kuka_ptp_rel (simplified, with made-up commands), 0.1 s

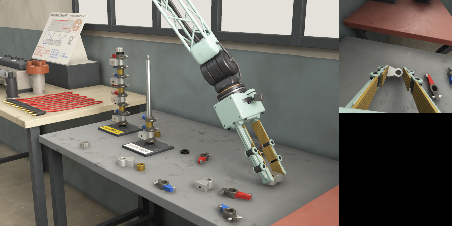R joints 48 68 76 -73 22 -74, 668 -882 760, 3 -58 -82, -100 -5 0, 52. Torso joints 161. Camera -299 -1497 1227, 66 71 -26, 73 -68 -1

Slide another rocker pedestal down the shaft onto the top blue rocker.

PTP_REL {A1 -0.11, A2 -1.05, A3 0.41, A4 1.66, A5 0.48, A6 -1.58}
GRIP(42.2)
